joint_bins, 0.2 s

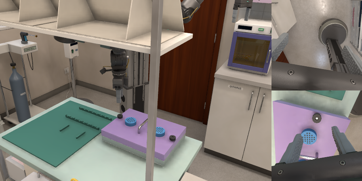R joints 99 69 -112 133 -77 -7 102, 353 -404 190, 1 1 -100, -78 63 0, 60. L joints -12 140 27 114 -72 46 139, 399 412 511, 0 0 -100, 0 -100 0, 110. Torso joints 928. Base. Camera 1314 -958 760, -75 51 -43, 56 83 1

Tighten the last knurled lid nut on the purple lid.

145 128 118 132 127 136 131 139 128 128 128 128 128 128 128 255 127 128 128 128
